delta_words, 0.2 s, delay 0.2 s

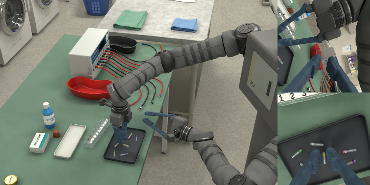R -89 1093 1145, 0 100 0, 42 0 91, 11. L 22 991 1163, -83 0 56, 28 -87 42, 13. Camera 1130, -1 60 80, 100 2 0

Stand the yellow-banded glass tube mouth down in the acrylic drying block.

R right 3 down 22 near 2 close 4 L right 0 open 1
